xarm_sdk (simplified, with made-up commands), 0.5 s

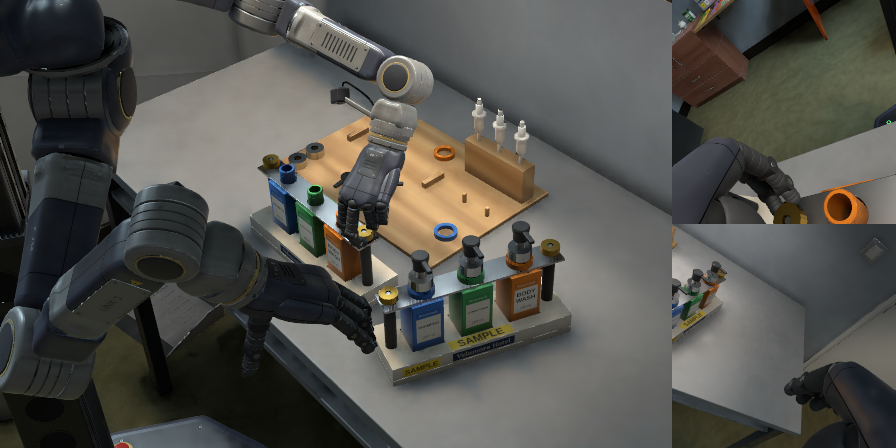R 271 -522 384, 0 0 -100, 98 20 0, 96, tips 15 -12 123, 21 106 124, 4 106 125, -13 107 122, -28 104 102. L 420 -64 143, 1 0 -100, 71 71 0, 22, tips 14 -28 124, 24 -64 126, 6 -65 125, -10 -42 56, -22 -41 51. Base. Camera 212 -1287 1160, 10 77 -63, 98 -19 -7
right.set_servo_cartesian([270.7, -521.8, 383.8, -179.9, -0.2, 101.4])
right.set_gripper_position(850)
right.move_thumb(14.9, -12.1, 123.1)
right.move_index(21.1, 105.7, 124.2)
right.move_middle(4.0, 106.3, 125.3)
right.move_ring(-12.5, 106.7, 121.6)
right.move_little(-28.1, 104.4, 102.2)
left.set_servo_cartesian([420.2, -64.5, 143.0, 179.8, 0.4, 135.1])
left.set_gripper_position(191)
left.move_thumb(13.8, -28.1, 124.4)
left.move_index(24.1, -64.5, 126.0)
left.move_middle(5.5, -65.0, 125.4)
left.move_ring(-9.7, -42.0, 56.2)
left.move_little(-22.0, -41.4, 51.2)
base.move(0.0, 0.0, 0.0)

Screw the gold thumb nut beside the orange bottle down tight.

right.set_servo_cartesian([270.6, -521.0, 384.2, -179.9, -0.2, 101.4])
left.set_servo_cartesian([420.4, -63.8, 142.9, 179.9, 0.2, 159.2])
left.set_gripper_position(298)
left.move_thumb(15.0, -22.5, 124.4)
left.move_index(24.2, -72.3, 126.0)
left.move_middle(5.6, -70.6, 125.4)
left.move_ring(-9.7, -40.2, 62.4)
left.move_little(-21.2, -39.6, 55.9)
